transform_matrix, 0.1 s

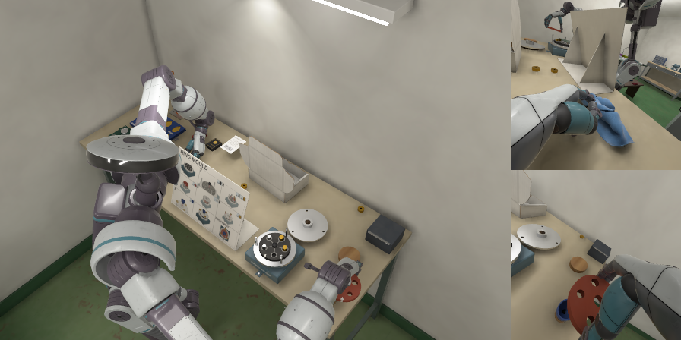R 697 -126 960, 0 1 -100, 71 71 0, 119, tips 21 -11 152, 30 129 154, 6 128 155. L 78 700 820, -68 -32 -66, -43 90 0, 0, tips 44 -96 117, 40 -136 149, 7 -50 80. Base. Camera 388 -939 2440, 2 69 -72, 100 -7 -4
right matrix: -0.708 0.706 -0.001 0.697 0.706 0.708 0.005 -0.126 0.004 0.003 -1.000 0.960; gripper: 0.119; thumb: 0.021 -0.011 0.152; index: 0.030 0.129 0.154; middle: 0.006 0.128 0.155
left matrix: -0.596 -0.427 -0.680 0.078 -0.280 0.904 -0.323 0.700 0.752 -0.002 -0.659 0.820; gripper: 0.000; thumb: 0.044 -0.096 0.117; index: 0.040 -0.136 0.149; middle: 0.007 -0.050 0.080
base: 0.000 0.000 0.000

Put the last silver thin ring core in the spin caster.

right matrix: -0.708 0.706 0.000 0.697 0.706 0.708 0.005 -0.126 0.004 0.003 -1.000 0.961; gripper: 0.105; thumb: 0.020 -0.004 0.153; index: 0.029 0.118 0.156; middle: 0.005 0.123 0.155
left matrix: -0.595 -0.428 -0.681 0.082 -0.284 0.904 -0.320 0.704 0.752 0.003 -0.659 0.820; index: 0.038 -0.135 0.150; middle: 0.007 -0.049 0.081
